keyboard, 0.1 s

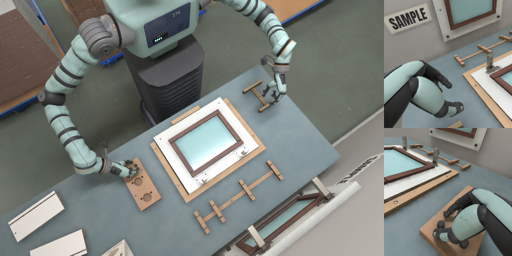R -239 991 195, 36 84 41, 74 1 -67, 15, tips 13 20 105, 13 59 105, 6 37 63. L 315 877 449, -41 87 -27, -55 0 84, 19, tips 12 -17 105, 13 -61 105, 6 -37 62. Base. Camera 1027, 0 94 34, 100 0 0

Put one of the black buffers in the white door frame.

R> f1 w1 x8 thumb -1 1 0 index 0 -1 0
